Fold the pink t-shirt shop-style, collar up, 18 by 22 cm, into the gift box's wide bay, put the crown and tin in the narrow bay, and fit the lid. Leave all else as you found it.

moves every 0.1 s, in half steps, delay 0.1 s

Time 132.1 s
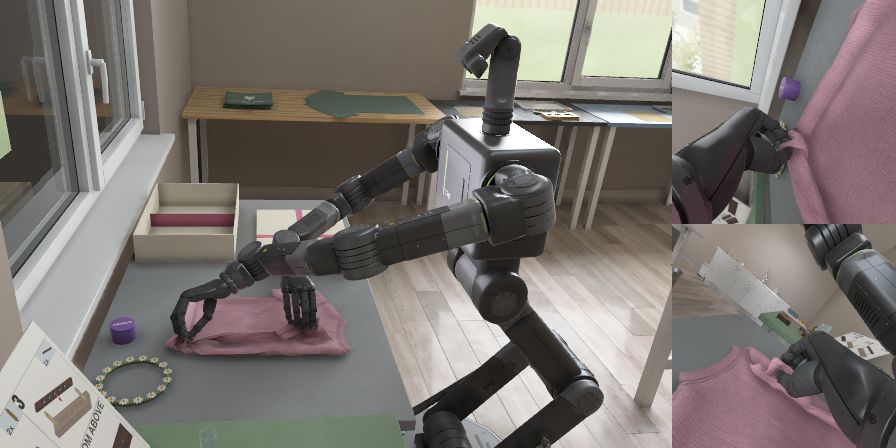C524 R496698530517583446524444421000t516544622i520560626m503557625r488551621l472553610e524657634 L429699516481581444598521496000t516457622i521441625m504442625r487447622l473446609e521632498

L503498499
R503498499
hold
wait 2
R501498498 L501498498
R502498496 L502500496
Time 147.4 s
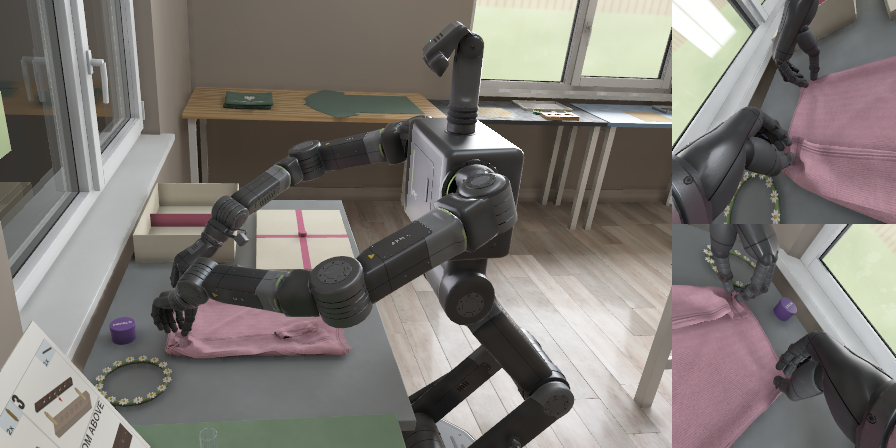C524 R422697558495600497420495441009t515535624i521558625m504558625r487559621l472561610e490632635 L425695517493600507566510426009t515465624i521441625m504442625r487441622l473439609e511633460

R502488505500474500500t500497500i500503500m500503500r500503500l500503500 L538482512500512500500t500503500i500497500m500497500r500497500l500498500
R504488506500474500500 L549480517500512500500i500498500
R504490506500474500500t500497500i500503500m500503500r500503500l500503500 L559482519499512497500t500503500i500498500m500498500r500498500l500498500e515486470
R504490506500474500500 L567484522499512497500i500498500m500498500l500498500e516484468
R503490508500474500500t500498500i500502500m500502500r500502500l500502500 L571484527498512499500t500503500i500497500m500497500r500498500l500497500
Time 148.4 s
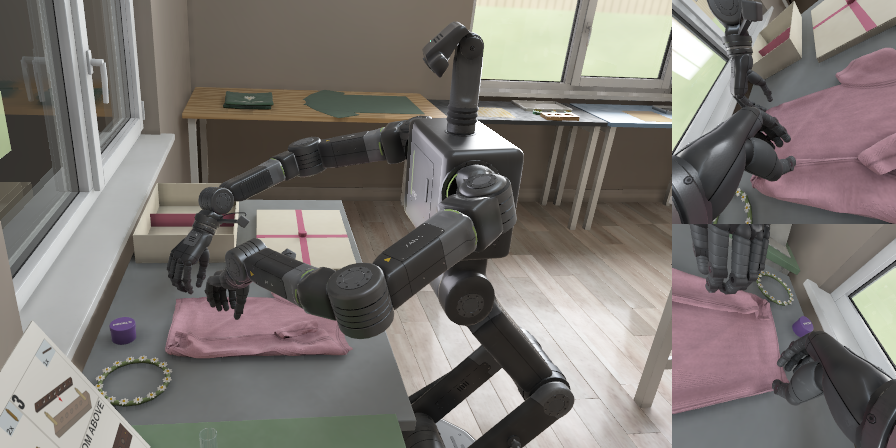C524 R423694561498600496453495412022t515529624i521565625m504566625r487566621l472568610e489629636 L455687527496600506551507414023t514472624i521434625m504434625r487434622l473432609e518628446

R504494506500474500500t500497500i500503500m500502500r500503500l500503500 L574490535499512497500t500502500i500498500m500498500r500497500l500497500e507492490
R502494505500474500500 L570492535499512497500t500502500i500498500e502496494
R503496503500474500500t500497500i500503500m500503500r500502500l500503500 L563492536499512497500t500503500i500497500m500497500r500498500l500498500
R503496503500474500500 L555494535498512499500
R503496503500476500500r500502500 L546494535500512500500t500502500i500498500m500498500r500498500l500498500
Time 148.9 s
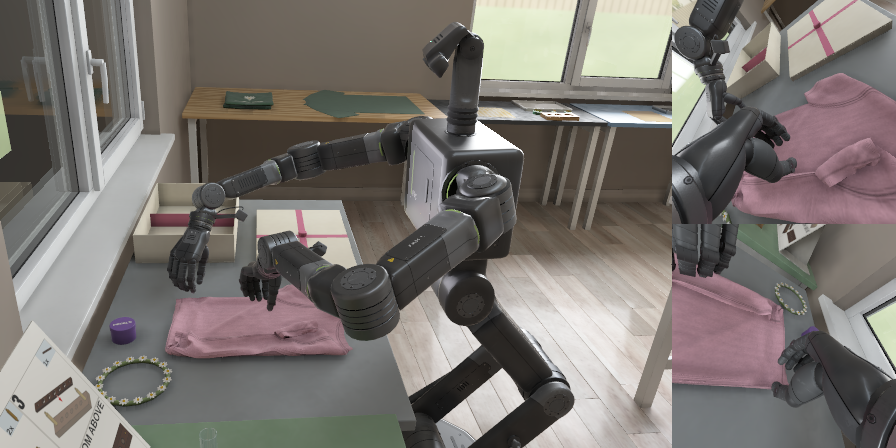C524 R423693562499600496474496404029t515525624i521569625m504569625r487570621l472572610e489631633 L472686536498600505542505409029t515475624i521431625m504431625r487430622l473428609e520627444

R502498501502482501500r500501500 L540500539498512499500
R502500501t500499500i500501500m500501500r500501500l500501500 L531504544498510499500t500502500i500499500m500499500
R502502501 L527506553496510498500i500499500r500499500l500499500
R502504501500498500500t500498500r500501500 L525510563498508499500i500499500m500498500r500499500l500499500
R502506501 L523514571498508499500i500499500m500499500
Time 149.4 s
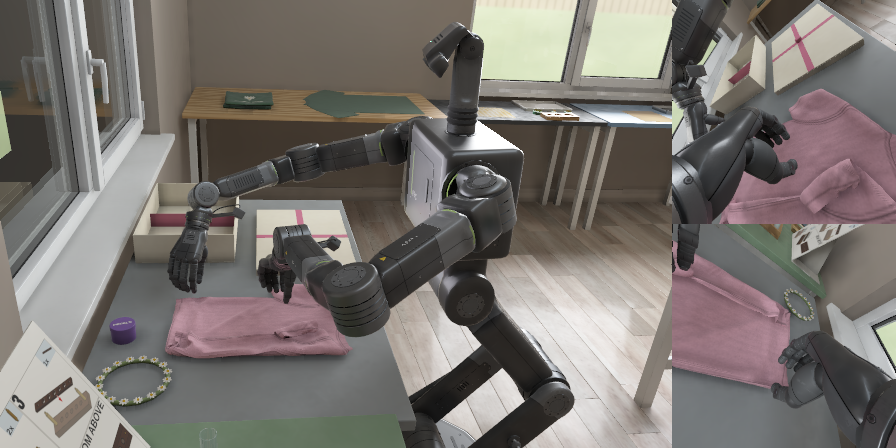C524 R423693562499600497484496401032t514523624i521571625m504571625r487571621l472573610e488632630 L480686547499600503533503406033t515477624i521429625m504429625r487429622l472427609e517629449

R503506499500498500500i500501500m500501500r500501500l500501500 L520518574498508499500t500501500i500499500m500499500r500499500l500499500e467514562
R503506499500498500500 L518520578496510498500m500499500l500499500
R501506498500498500500r500501500l500501500 L515520581498510499500t500502500i500499500r500499500l500499500
R502508501500498500500 L515520581497508501500i500499500l500499500
R503508499500498500500t501499500i500501500m500501500l500501500 L513520575497508501500i500499500m500499500r500499500l500498500
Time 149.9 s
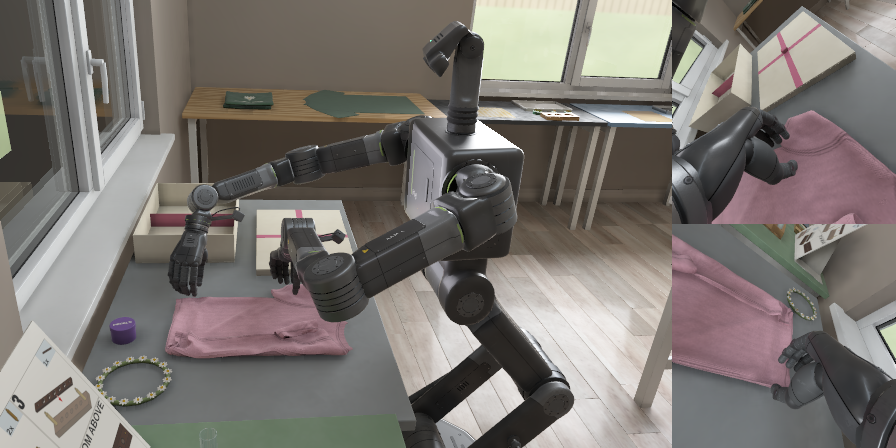C524 R423696562499600496486496401035t514522624i521572625m504572625r487572622l472574610e488633628 L485692565500600501526501403036t515479624i521428625m504428625r487427622l472425609e509633464

R503506499500498500500 L513518571498508499500i500499500l500499500
R501504498500498500500r500501500l500501500 L510516563498508499500t500501500i500499500m500499500r500499500l500499500
R501504498 L510512552497508501500i500499500r500499500
R503504499500498500500 L508510541497508501500
L505506524
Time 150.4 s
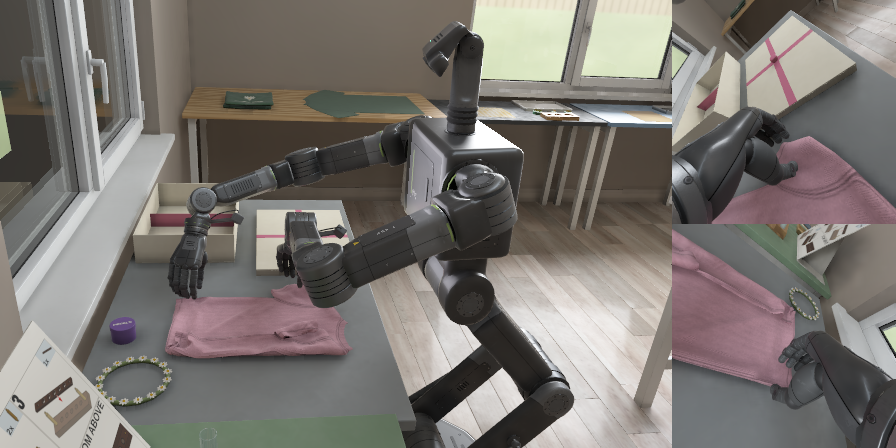C524 R423698562500600496488496401036t515521624i521573625m504573625r487574622l472575610e488634627 L487696582500600498519498402039t515480624i521426625m504426625r487426622l472424609e504637483

L503500508500502500500
hold
hold
hold
R503502499497498501500t500501500i500499500r500499500 L503504497500502500500
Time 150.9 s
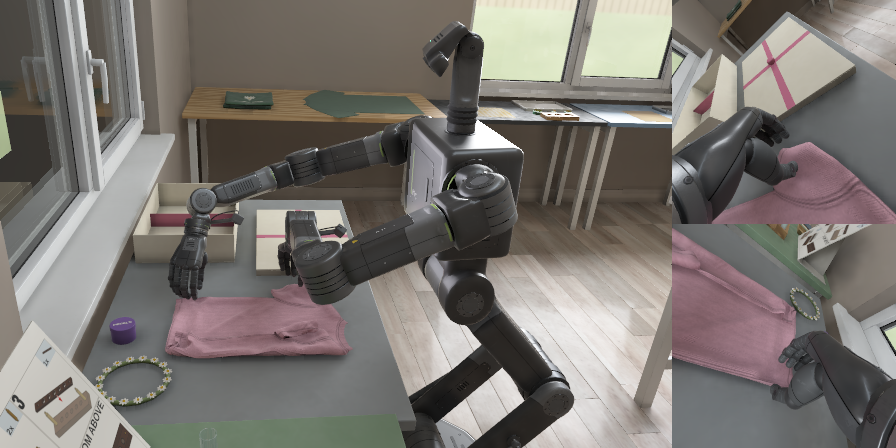C524 R423698563500600496488496401036t515521624i521573625m504573625r487574622l472575610e488634627 L487697583500600498518498402039t515480624i521426625m504426625r487426622l472424609e504637484

R504506502496496500500t500506500i500496500m500498500r500498500l500499500 L504510495
R504512502493494501500t500501500i500499500m501500500 L505518493498504499500
R502512501493494501500t500504500i500497500m500498500r500498500l500498500 L505520493
R502514501493494501500t500498500i500501500 L505520493498504499500
R504514502496496500500 L502518494
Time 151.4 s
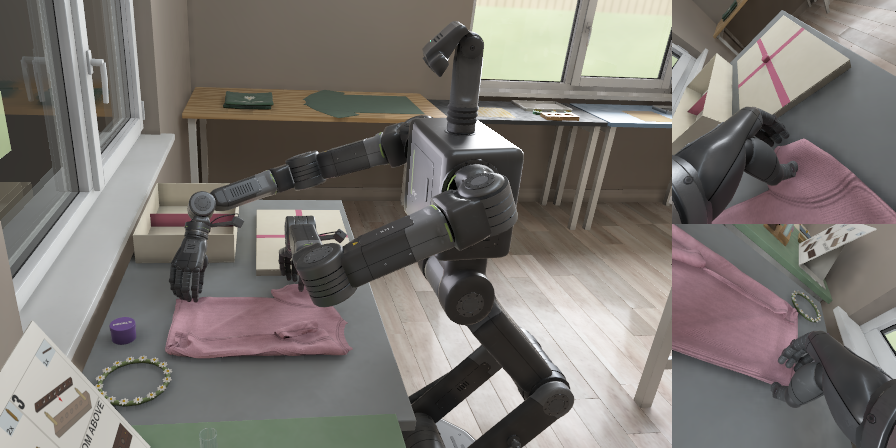C524 R423701563499600491492491401030t515525624i521570625m504571625r487571622l472573610e489637625 L488701582501600497515497401039t515480624i521426625m504426625r487426622l472424609e505639484

R504516500497498501500i500501500 L502516496
R503516499 L503514499e498502504
R501514498 L503512499
R500512500 L501510498
Rt499500501 L501506498
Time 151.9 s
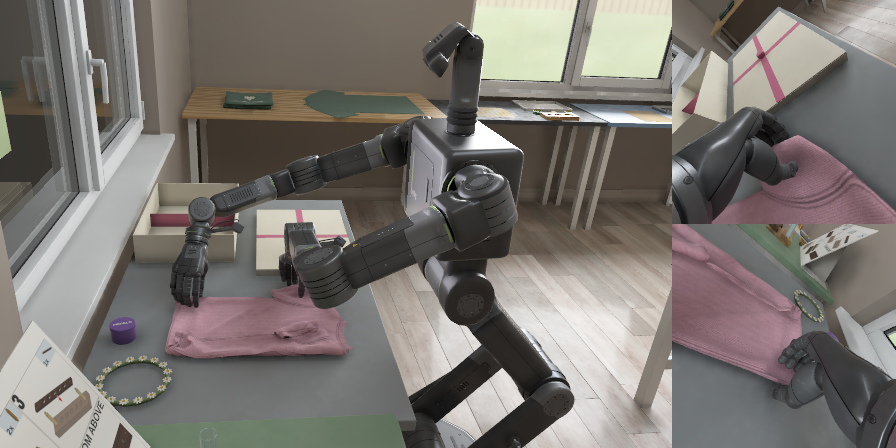C524 R423704563499599490493490401033t516523624i521571625m504570625r487571622l472573610e489639624 L488704582501600497515496401039t515480624i521426625m504426625r487426622l472424609e505640485

hold
Rt498500501 Li500499500
hold
hold
R503510497t499501500i500499500r500496500l500495500 L502504494t501498500i500500501r500504500l500504500
Rt499506499i500496500m500499500r500495500l500494500 L503504493t501492499i500503500m500502500r500506500l500505500
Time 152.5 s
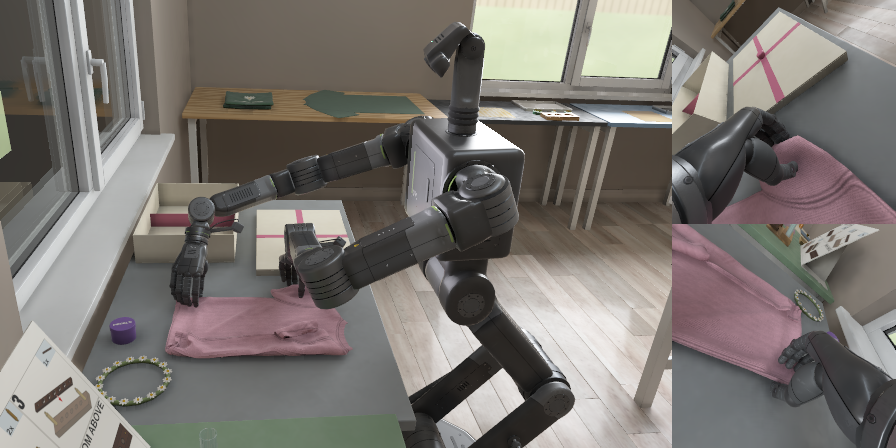C524 R423704563499600490493490401032t516524624i521571625m504570625r487571622l472573610e489639623 L488705582501600497515497401039t515480624i521427625m504427625r487426622l472424609e505640485

R504510495t500513497i499493498m500497499r500495500 L501504492t502484497i500508499m500504499l500505500
R503508493t500518496i499492498m500495499 L502504490t502476494i500514497m501507499r500503500l500503500
R504508491t501522493i499490497m500494498r500498500l501498500 L502504490t502476492i499515496m501508498r500503500l500503500
Rt502519493i500490497m500493498r500498500 L502502490500502500500t501483494i499512497m500507499r500504500l500504500
R504500495t501513495i500491498m500494499r500497500l500497500 L503500493t500492498i500506499m500506499r500505500l500505500
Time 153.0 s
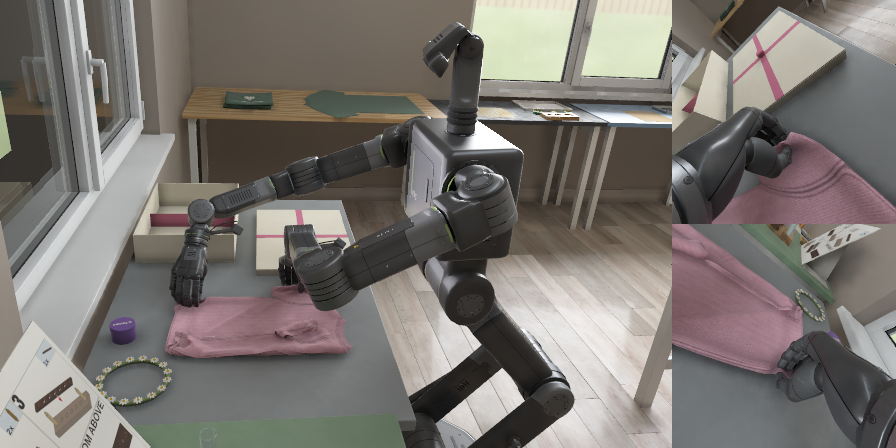C524 R423705562499599490493490401004t517544619i520560623m504564623r487565621l472567610e489639622 L488705581501600497515497401004t517456618i521440622m505434623r487433622l472431609e506640484

Rt501507498r500497500l500497500 L505498493t500497500r500505500l500505500
R503500497r500497500l500497500 L505498493m500503500r500504500l500505500
R502500496i500492498m500497500r500496500l500496500 L503500493r500504500l500504500
R502500494t500507498 Lt500498500
R502500494t500508497m500497500 L501500492t500495499i500507499m500503500r500502500l500502500
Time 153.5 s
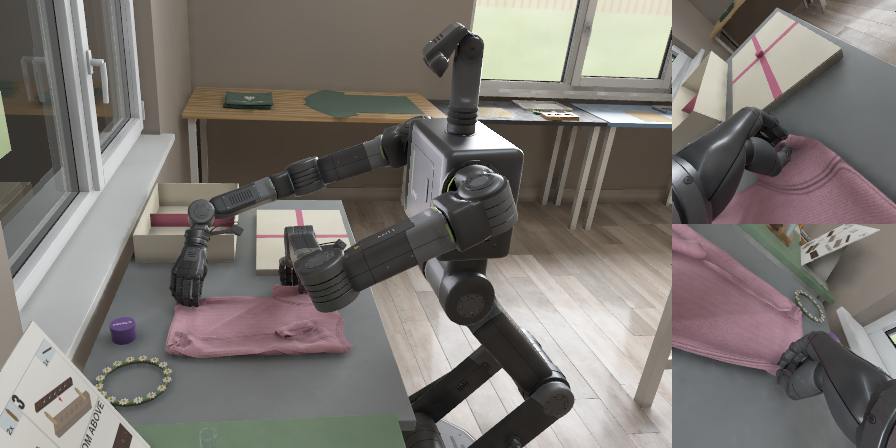C524 R423705561499599489493489401000t517545620i521559624m504559623r487559621l472561610e489639622 L488705580501600497514497401001t517456620i521440623m504439623r487440622l472438609e506640482

Rt500509497i500491498r500498500l500498500 Lt500493498i499508499r500502500
R502502496t500511496i500489497m501497500r500498500 L501500492t501489495i499510497m500505499l500502500
R502502496t500512495m501497499l500498500 L503502493t501487494i499512496m500506498r500503500l501502500
R502502494t501514494i499487496m500496499r500498500l500498500 L502502490502500501500t501486493i500513495l501502500
Rt501515493m500495498r500498500 Lt502484493m500505498l500502500
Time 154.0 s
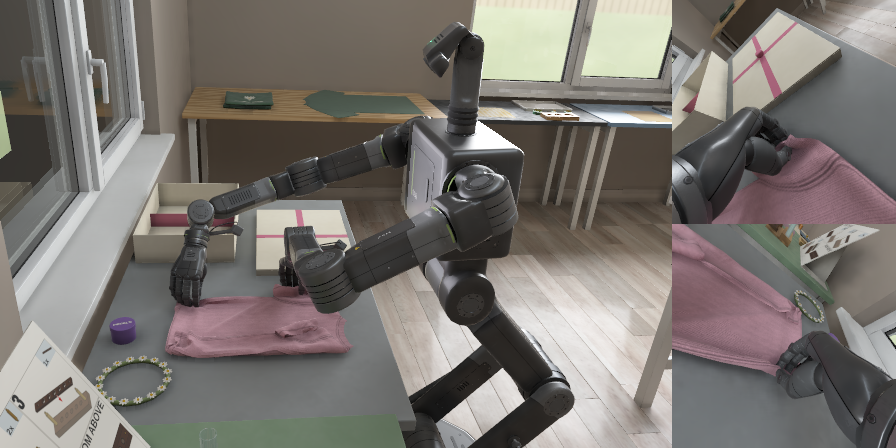C524 R423705561499599489493489401000t517545620i521559625m504557623r487556621l472558610e489639621 L489705578501600498514498401000t517455620i521440624m504442624r487443622l473441609e506640481

R504502495t501516493i499486495l500498500 L501502492i500514495
R504502495t501518492i499485495m500495499r500498500 L503502493i499514495m501505498r500501500
R502504494 L504502491t501484492i499515495m501506498l500501500
Rt501518491i499484494l500498500 Lt501483492r500502500
Rt501520490m501495498r500498500 L502502494
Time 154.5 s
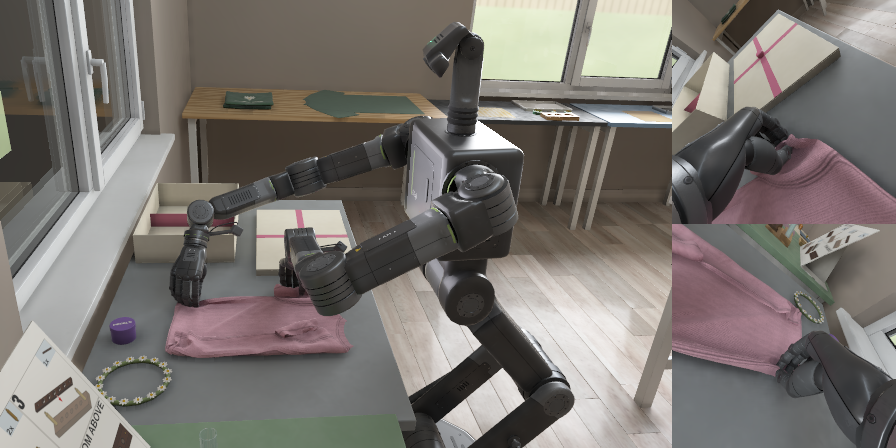C524 R423705560499599489493489401000t517545621i521559625m504555624r487554621l472556610e489639621 L489705577501600499514499401000t517455621i522440625m504443624r487444622l472443609e506641480

Ri499483493 Li498516494m500506498l500501500
hold
Rm500495498l501499500 Lt501482491l500501500
Lr500501500
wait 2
R504500495504498502500e496492498 L501492494502498501500m500506497
R505496493506498502500 L503482488506498502500
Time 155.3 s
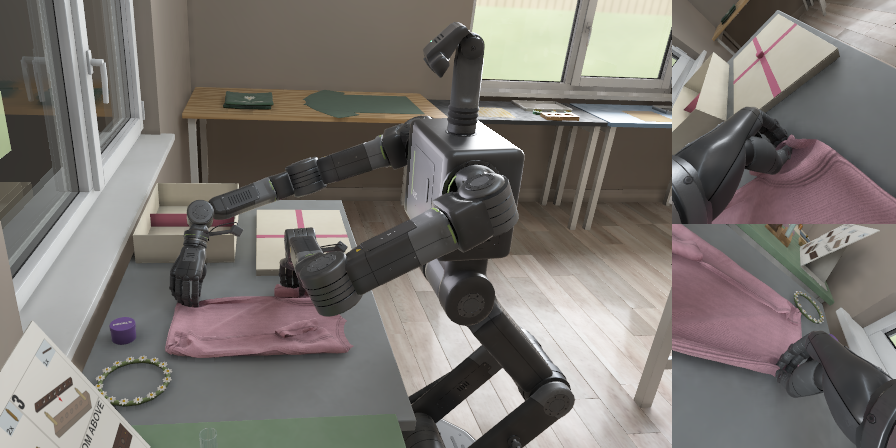C524 R423705560499599489493489401000t517545621i521558625m504554624r487552621l473554610e489639620 L489705577501600499514498401000t517455621i521440625m504443624r487447622l472444609e507641479

R504490491509498504500 L502470486510500502500i500517494l500501500
R504484491509498504500 L505464485510500502500m501506498
R503480488509496504500 L505460485508500501500
R504480491507498503500 L505460483508500501500t501481491m501506498r500501500
R503482488507498503500 L505464483508500501500
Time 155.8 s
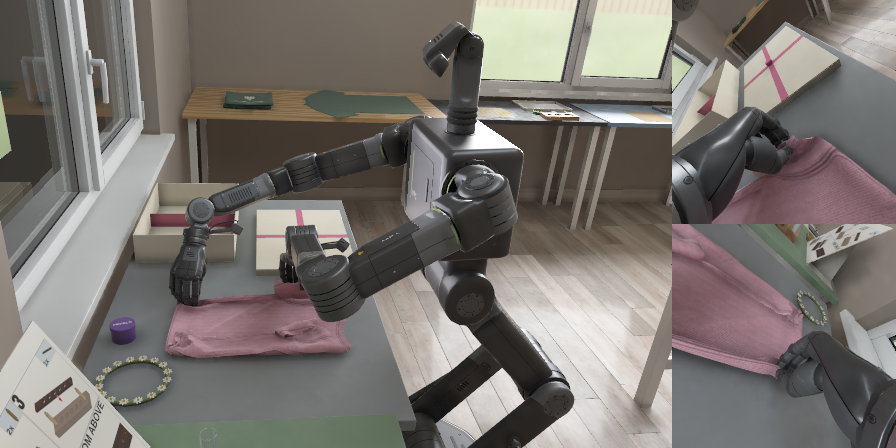C524 R423702558496600496496496400000t517545621i521559625m504554624r487552621l473554610e488636621 L489698574499600505514505401000t517455621i522441625m504444624r487447622l472445609e508639473

R502484490507498503500 L504470480510500502500i498517494m500507497l501501500
R504488486509496504500 L505474478510500502500t501480491
R504488486511496505500 L505478474512500503500r500501500
R505488485513496506500 L506480472513500501500t501479490i498518493l500501500
R505490483514498504500 L507482468513500501500m501507497r500501500
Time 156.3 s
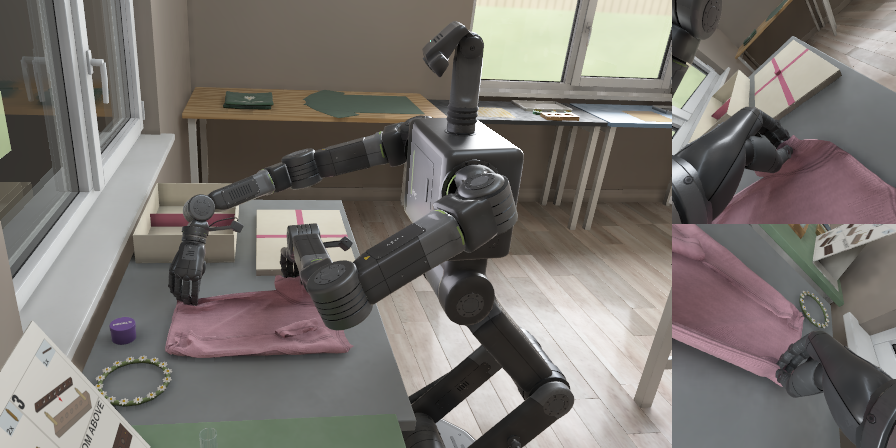C524 R423699556493600503498503400000t517545621i521559625m504554624r487552621l473554610e486633620 L490691569497599514514514402000t518455622i522441626m504444625r487448622l473446609e511637464

R505492483514498504500 L507482468513500501500l500501500
R504492482513496506500 L506484466513500501500
R505492483511496505500 L506486466511500500500r500501500
R505492483511496505500 L506488466510500502500
R505494485512496503500 L507492468512500503500
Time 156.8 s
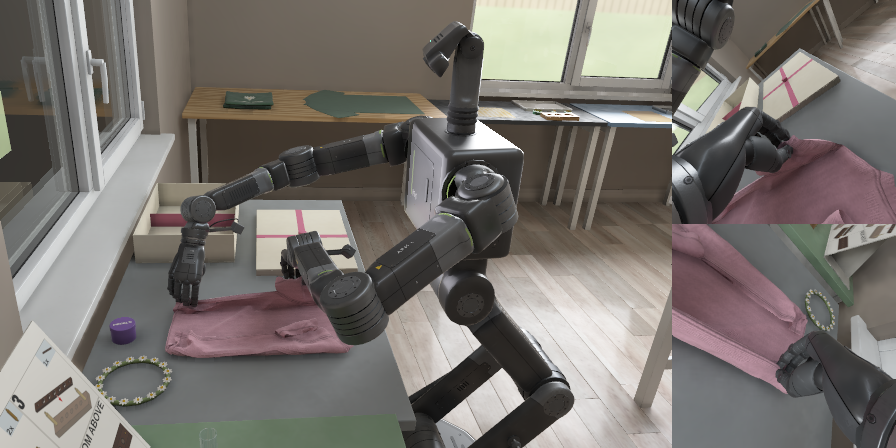C524 R424698552490598514500514401000t517545621i521559625m504554624r487552621l473554610e485630616 L491687561497597524514524404000t518455622i523441626m505444625r487449622l473447609e517637454

R504496486514496504500 L506494470513502501500
R505498485513496506500 L506498472513502501500m500508497e524496469
R504498486511496505500 L505500474513500501500
R504500486511496505500 L507506475513500501500
R505500489511496505500 L507508475513500501500t501479489i497519492l500501500
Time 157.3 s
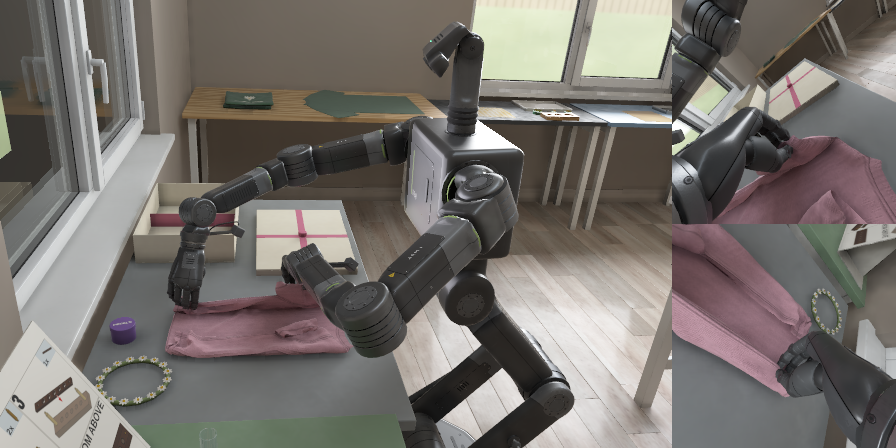C524 R424698548486596524503524403000t517546621i521559625m504554624r487552621l473554610e484628611 L492687554495594534513535407000t518455622i523441626m504445625r487449622l473447609e523636445

R505500489513496506500 L504510476512500503500
R505502489513496506500 L503512477512500503500
R505502489513496506500 L504514480512500503500
R505504489511496505500 L504514480513500501500
R504504491511496505500 L504514480511500500500
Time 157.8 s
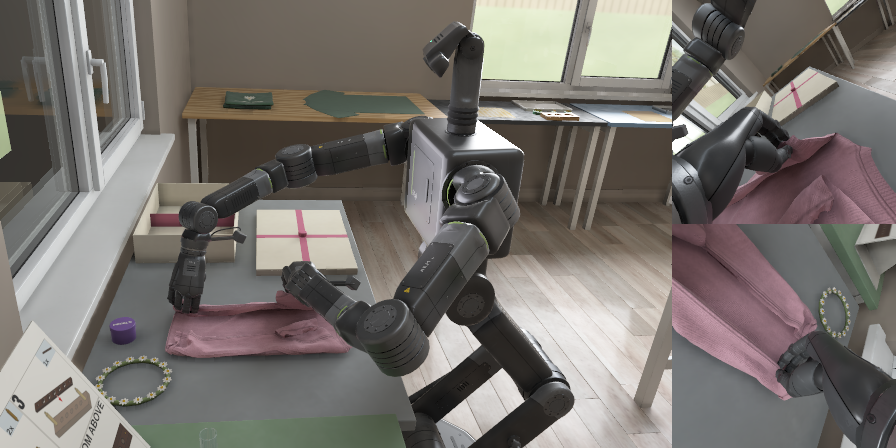C524 R425698546481592533505535406000t517546621i521559625m504554624r487552621l473554610e483626605 L492690549494590544512544411000t517455622i522441626m504445625r487449622l473448609e532641440

R504504491511496505500 L504516482510500502500
R503504493511496505500e500490474 L505518485510500502500
R502504494511494505500 L506520487510500502500
R502504494509494504500 L503522488508500501500
R504506495509496504500 L504524491508500501500e524524504
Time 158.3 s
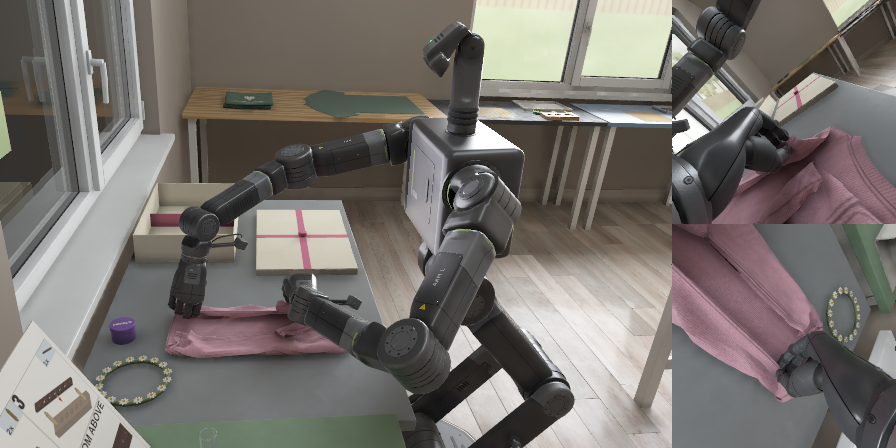C524 R425700544476588541508544410000t517546621i521559625m504554624r487552621l473554610e483625599 L493694545493585552512552416000t517454622i522441626m504445625r487449622l473448609e541649439

R504506495509496504500 L503522493508500501500
R503504497509496504500 L502518494508498501500
R503502499507496503500 L502510496
L503504499502500501500
R501498503500500500500
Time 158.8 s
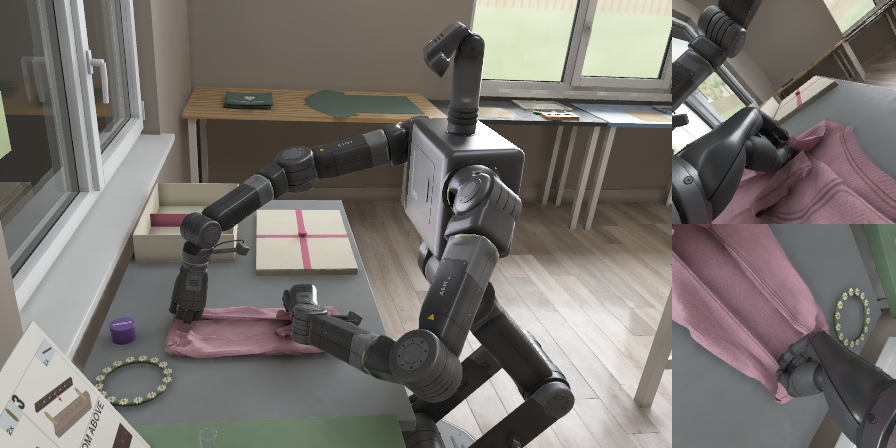C524 R425701543472584546509550414000t517546621i521559625m504554624r487552621l473554610e484625595 L493699543492582557512557419000t517454622i522441626m504445625r487449622l473448609e547655440

L501498503
hold
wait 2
L500498504
R501498503
hold
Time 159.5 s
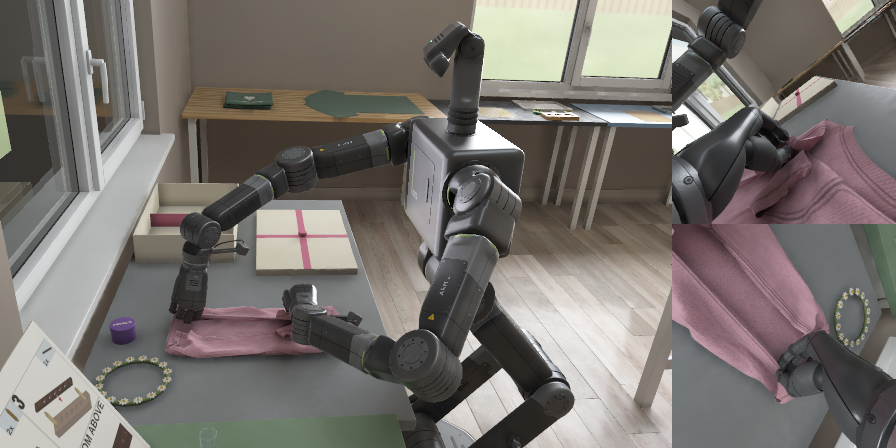C524 R425701543472584546509550414000t517546621i521559625m504554624r487552621l473554610e484625594 L493699543492582557512557419000t517454622i522441626m504445625r487449622l473448609e547655440

hold
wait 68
R503498499 L502498501
R502498494 L503498499
R502498490 L502498494
R504498486 L503498493
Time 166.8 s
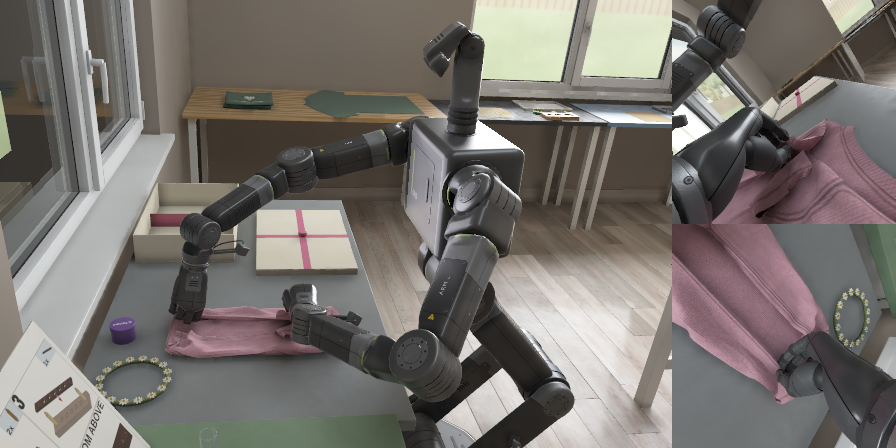C524 R425701542472584546509550414000t517546621i521559625m504554624r487552621l473554610e484625593 L493699543492582557512557419000t517454622i522441626m504445625r487449622l473448609e547655440

R504498486 L503498493
R504500486 L502498494
R504500486 L502498494
R504500486 L502498494
R503498488 L502498494
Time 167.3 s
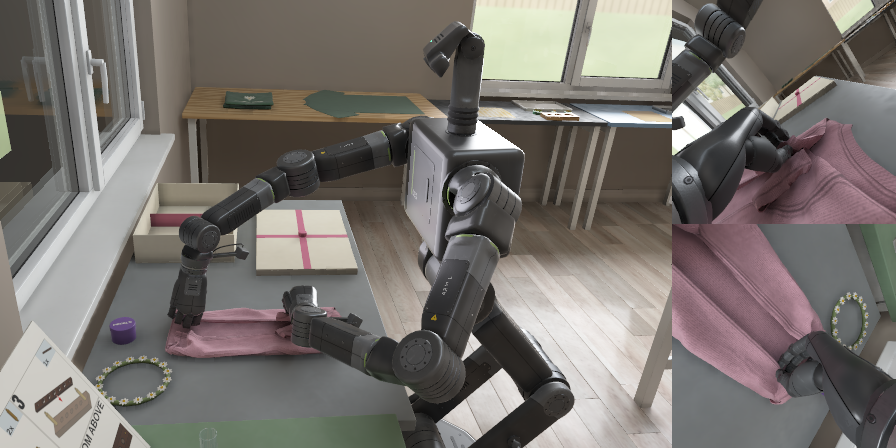C524 R425702538472584546509550414000t517546621i521559625m504554624r487552621l473554610e485626590 L493699541492582557512557419000t517454622i522441626m504445625r487449622l473448609e548654439

R503498493e506510487 L503498497
R503498497 L503498499
R502498501
hold
hold
hold
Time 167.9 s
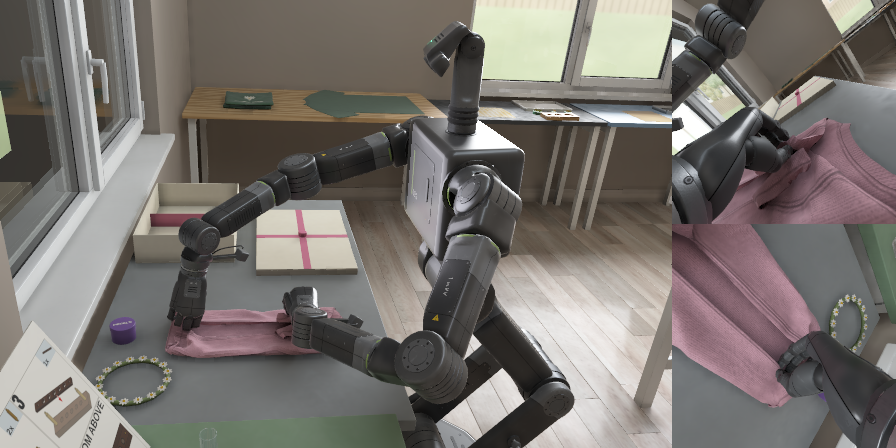C524 R426702537472584546509550414000t517546621i521559625m504554624r487552621l473554610e486627587 L494699540492582557512557419000t517454622i522441626m504445625r487449622l473448609e549654439

R501496503496500498500t501519491i499483494 L502498501496500500500t501480490
R501496503494502498500t500512495i499487496m500498499r500502500l499502500 L502496501492500499500t500487495i499514495m500504498r500498500l500497500
R501496503492502499500t499498501i499495499m500502501r500505500l500505500 L501496503489500500500t499501500i499506498m500499499r500494500l500495500
R502496501492502499500t498489503i499500499m500505501r500507500 L501496503489500500500t498510502i499501499m500497500r500493500l500493500
R502496501490502498500t498486503i499503499m500507501r500508500l501505499 L501496503488500497500t498515502i499498499m500493500r500490500l499491500
R502496501490502498500i500502500m500504501r500503500l500504500 L502494501488500497500t498512502i500499499m500496500r500496500l500495500
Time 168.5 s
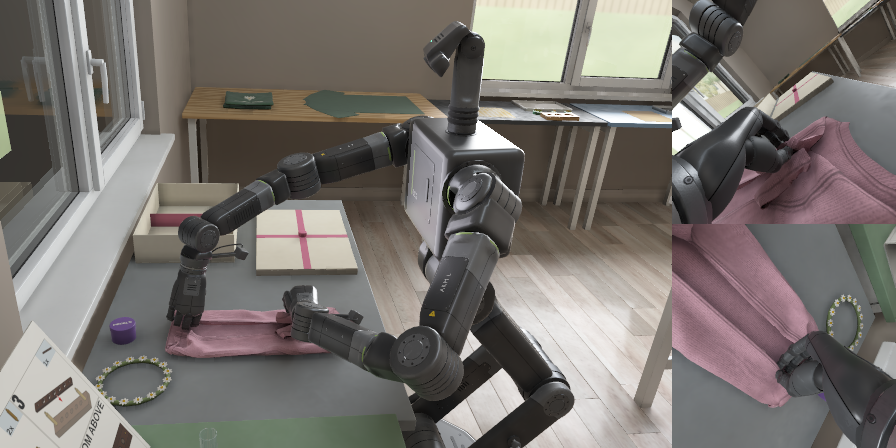C524 R425702537474587543509546412000t516543622i521557626m504556625r487556621l473558610e486627589 L494698540492585552512552415000t517458622i521441626m504444625r487444622l473443609e546651438

R501496503492504499500t500492501i500505501m500505501r500505500l500506500 L502494501490500498500t499510501i500494500m500494500r500494500l500493500
R501494503493504497500t500497500i500502500m500502500r500502500 L502494501489500500500t500503500i500497500m500497500l500496500
R502494501491502496500t500496500i500505500m500505500r500505500l500506500 L502494501487500499500t500504500i500494500m500495500r500494500l500494500e474472495
R502494501490502498500t500499500i500502500m500501500r500502500l500502500 L502494501487500499500t500501500i500497500m500497500r500497500
R502494501492502499500t500496500i500505500m500505500r500505500l500505500 L502494501490500498500t500504500i500495500m500495500r500495500l500495500
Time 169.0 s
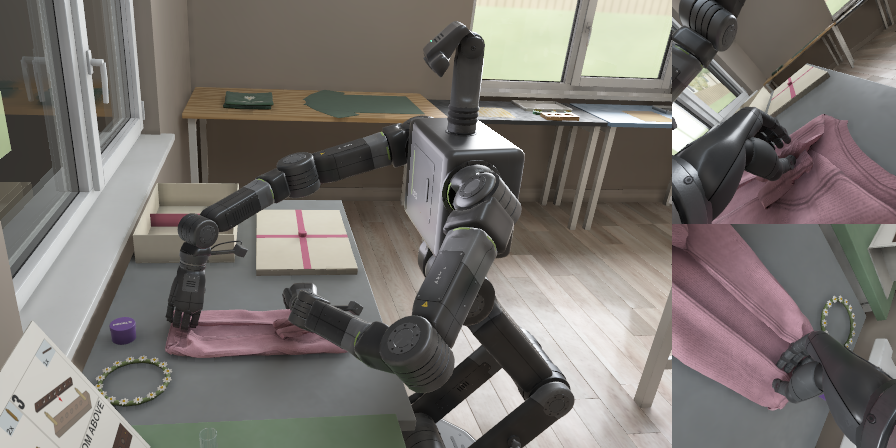C524 R426701536477590537508539408018t515530624i521562625m504563625r487563621l473565609e485628593 L494698539494590543513544411020t515471624i521436625m504436625r487436622l472434609e541645437

R502490501492502499500t500498500i500502500m500502500r500502500l500502500 L502492501490500498500i500497500m500497500r500497500l500497500
R502488501491504496500t500496500i500504500m500504500r500504500l500504500 L503488499486500498500t500504500i500496500m500496500r500496500l500496500
R503484503487508494500t500498500i500502500m500501500r500502500l500502500 L503484497484498497500
R503476503487508494500t500497500i500503500m500503500r500503500l500503500 L502478494484496497500t500503500i500498500m500498500r500497500l500497500e474456495
R506470502485508495500 L504474491484496497500t500503500i500498500m500498500l500498500
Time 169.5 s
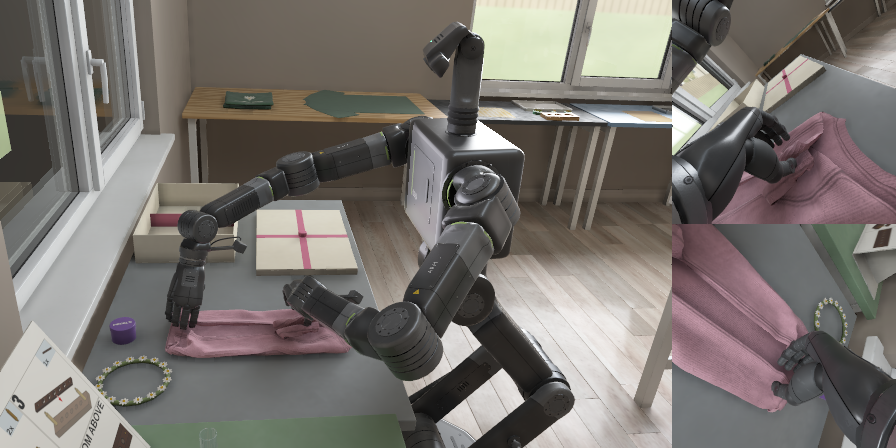C524 R426699536480593530505532405027t515526624i521568625m504568626r487568621l473570609e484628597 L494696538495594533514534407030t515476624i521430625m504430625r487430622l472428609e536639436

R506466502486508496500t500497500i500503500m500503500r500503500l500503500 L502472486482496496500l500498500
R508468506487510494500i500502500r500502500 L504474480482496496500i500498500m500498500r500499500
R510468513487512494500 L506474476486492496500
R514470523489514495500t500498500i500501500m500501500r500501500l500501500 L510476472492488499500r500499500
R517470540489516495500 L515476465494484498500
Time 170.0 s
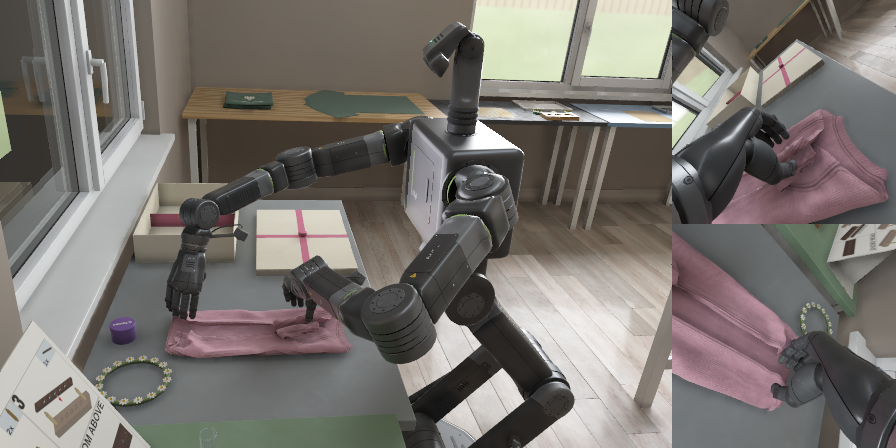C524 R427692536486597520499520402033t515523624i521571625m504571626r487572621l473573609e483627606 L494690533496598520519520404036t515478624i521428625m504428625r487428622l472426609e533630434

R522470555489516495500i500501500m500501500r500501500l500501500 L518476458494484498500t500501500l500499500
R527470573491516496500e511488601 L522476450493482497500
R531470583491516496500i500501500m500501500r500501500l500501500e516486608 L523476447493484497500m500499500r500499500
R532470592492516494500e526486610 L527476444493484497500
R535472596490518493500t501499500i500501500m500501500l500501500e535492609 L527476442494484498500t500501500i500499500l500499500
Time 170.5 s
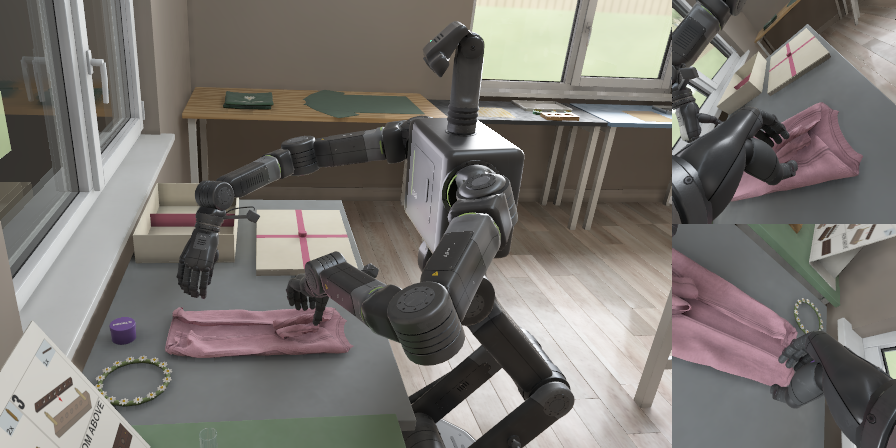C524 R433685550491599514486512402036t514522624i521572625m504572626r487573622l473574609e485625628 L498685522496599514532515407037t515479624i521427625m504427625r487427622l472425609e543624426

R534472598489516495500e542490603 L527476442494482498500
R535476596489516495500t500499500i500501500m500501500r500501500l500501500 L527480444493484497500
R531476590491516496500t500499500 L525482448493484497500
R527478579492516494500t500499500i500501500l500501500 L523484453493484497500r500499499
R521482566492516494500 L518484460494484498500
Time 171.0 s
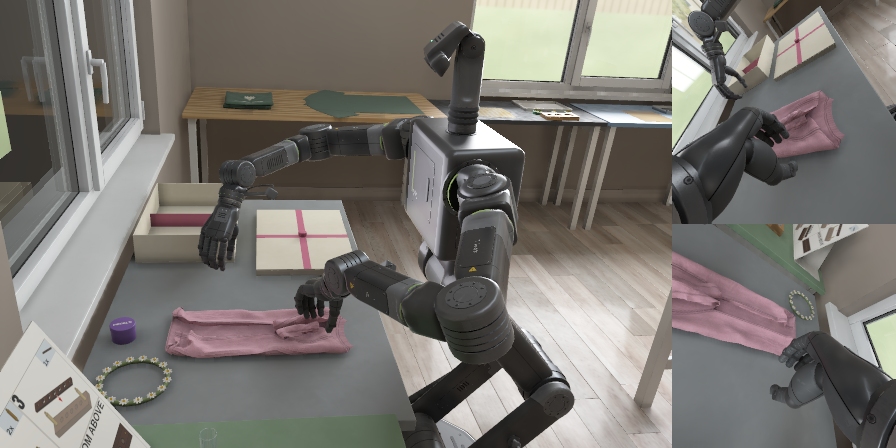C524 R441679572496600505472504404038t515521624i521573626m504573626r487574622l473576609e496623653 L505680508496600508545509411038t514480624i521427625m504426625r487426622l472424609e558617419

R519486552492516494500 L514486469494484498500
R511490531494510498500 L508492482
L504496495498496499500
hold
hold
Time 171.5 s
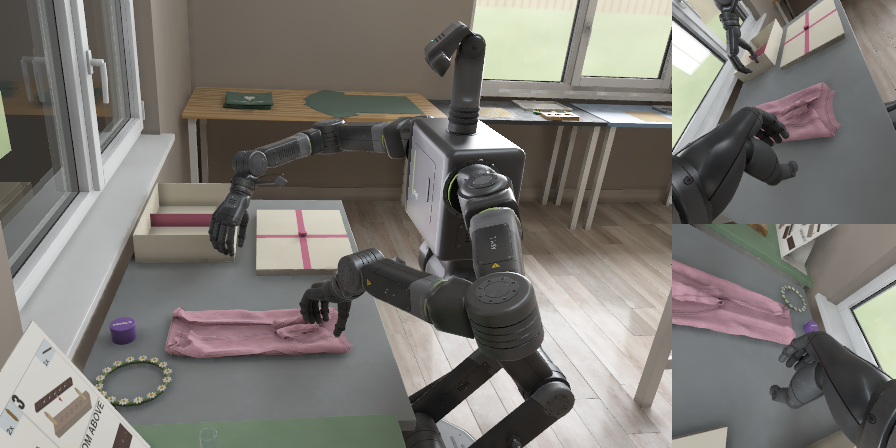C524 R445676583499600500463500407039t515520624i521574626m504574626r487574622l473576609e504622663 L507677501497600505555506416038t514480624i521427625m504426625r487425621l472424609e566614417

hold
R502498501
hold
L501500498
hold
hold
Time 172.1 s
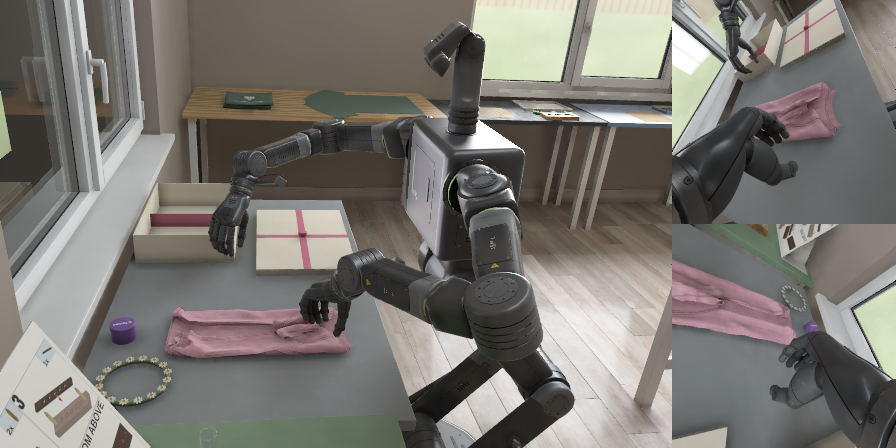C524 R445676583499600500463500407039t515520624i521574626m504574626r487574622l473576609e504622663 L507678501497600505554505416038t514480624i521427625m504426625r487425621l472424609e565614417

hold
R514502489498498499500
R529506473498494499500i500499500
R544510460498490499500
R549510452499488502500t500501500m500499500r500499500l500499500
R556512446499490502500i500499500e491504490
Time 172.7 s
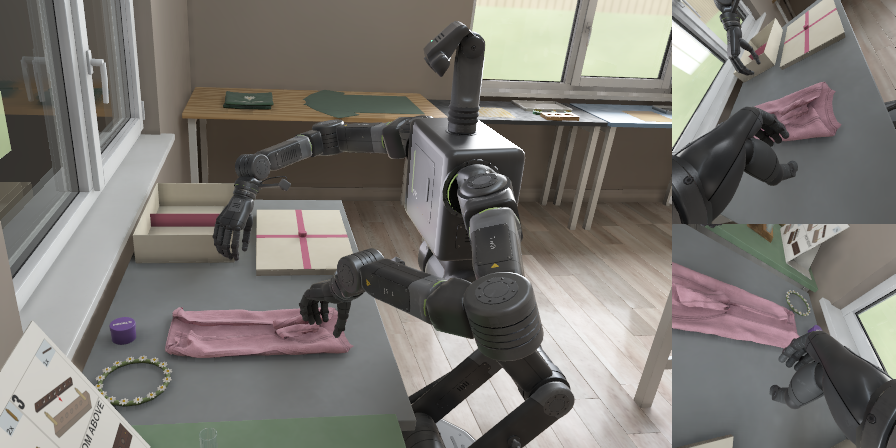C524 R451678577500600499467499405038t515520624i521573626m504574626r487574622l473576609e504623662 L507678501497600505555505416038t514480624i521427625m504426625r487425621l472424609e566614417

R562512442500490500500
R567512437498490499500t500501500
R570514434498490499500i500499500m500499500r500499500l500499500
R570516434498490499500
R570516434500490500500l500499500
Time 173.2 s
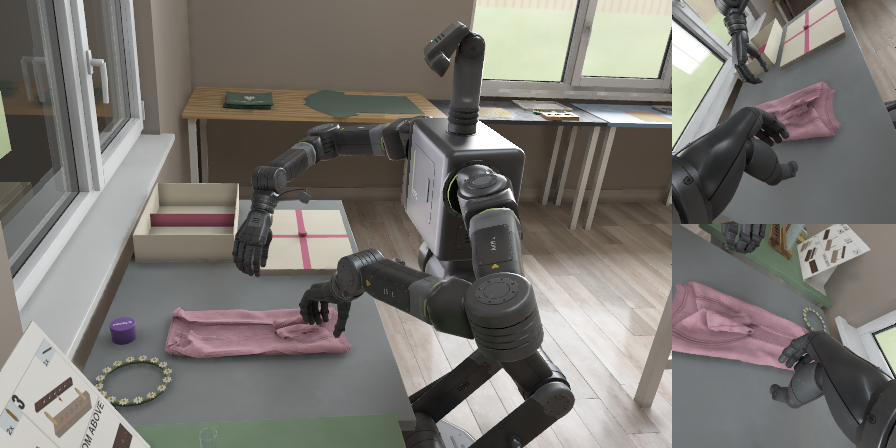C524 R465681564500600498475498403036t515521624i521572626m504573626r487573622l473575609e501625658 L507678501497600505554505416038t514480624i521427625m504426625r487425621l472424609e566614417

R569516436499490502500t500501500
R567516437497490501500i500499500m500499500r500499500l500499500
R562518442498490499500t500501500
R556520446498490499500r500499500l500499500e483522458
R549520454498488499500t500501500i500499500m500499500
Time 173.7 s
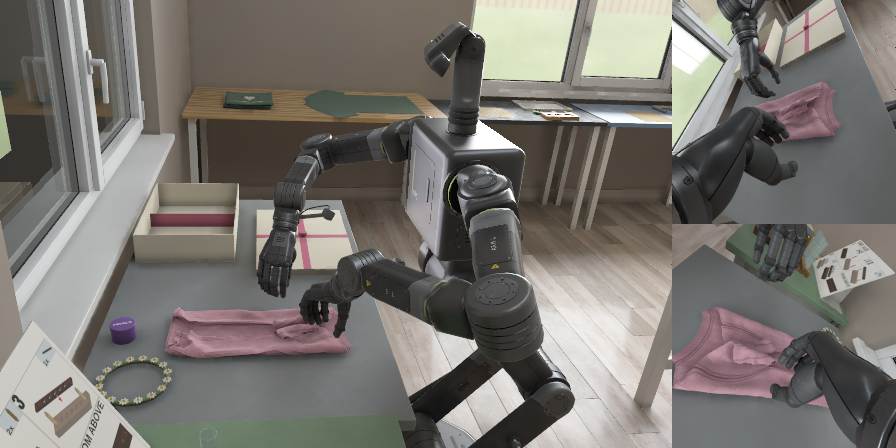C524 R481686548500600498483498401034t515522624i521571625m504571626r487572622l472574609e497632649 L507678501497600505554505416038t514480624i521427625m504426625r487425621l472424609e566614417

R542520459497488501500r500499500l500499500
R530520472499490502500t500505499i500497499m500498499
R522520479500492500500t500501500i500499500m500499500
R514522489498494499500
R508526492
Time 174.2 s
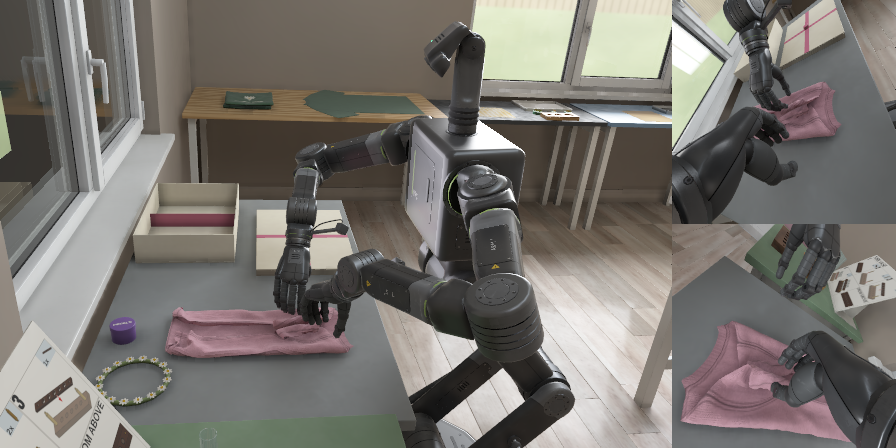C524 R490691538499600497492497400029t515525624i521569625m504569625r487571621l472573609e495636641 L507678501497600505554505416038t514480624i521427625m504426625r487425621l472424609e566614417

R503530497
R502530496
R503532497
R503530499
R503526499
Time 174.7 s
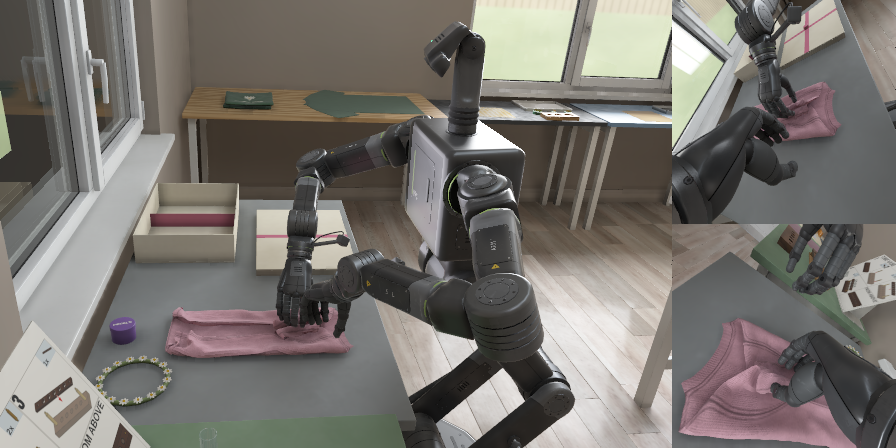C524 R491698536500600496493496400031t515524624i521569625m504570625r487571621l472573609e496640639 L507678501497600505554505416038t514480624i521427625m504426625r487425621l472424609e566614417

R502520501
R500510500
hold
R502500501
hold
